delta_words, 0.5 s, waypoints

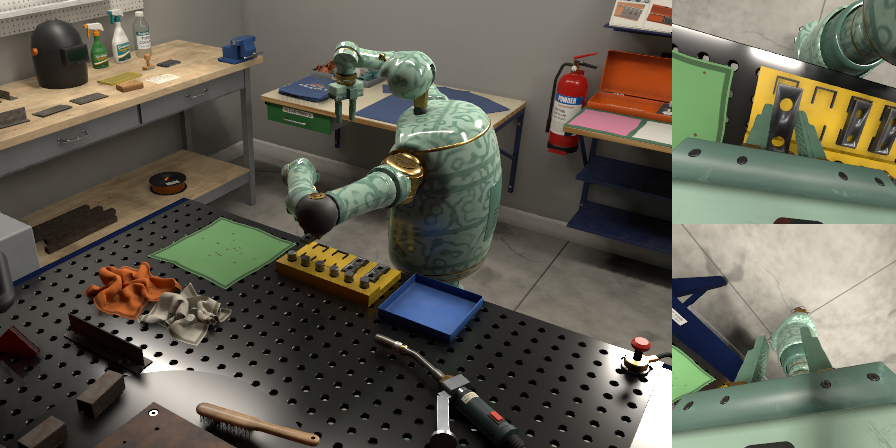R 39 775 2226, 0 100 1, 82 0 57, 42. L -54 934 1718, 16 95 26, 85 0 -53, 29. Base. Camera 1026, 0 47 88, 100 -1 0

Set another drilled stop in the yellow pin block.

R right 0 L right 4 down 38 away 9 cw 2 close 14
